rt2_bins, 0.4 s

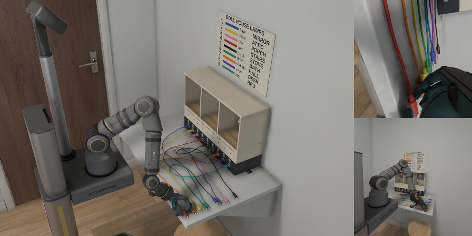R 308 -332 1, 1 -59 -81, 100 1 1, 8, tips 14 25 90, 15 55 91, 5 36 62. Base. Camera -234 -1272 1189, 40 74 -54, 88 -47 0

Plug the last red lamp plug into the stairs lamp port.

0 128 128 128 128 128 128 252 128 130 128 128 124 128 128 128 128 128 128 128
